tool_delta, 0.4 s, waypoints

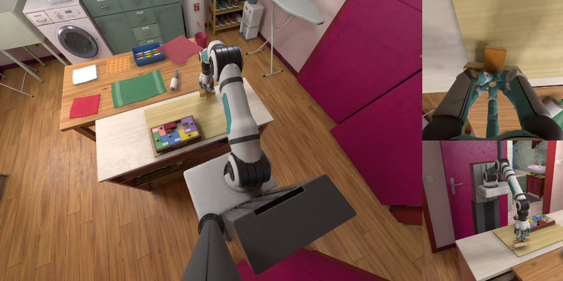R -28 774 782, 0 100 0, -80 0 61, 9, tips 0 -12 145, 12 -4 145, 7 10 145, -7 11 145, -12 -4 145. Base. Camera 869, 0 90 43, 100 0 0

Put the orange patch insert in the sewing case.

R550495447500500549491t500517489i475508482m485479482r515478481l524509482 B500500500
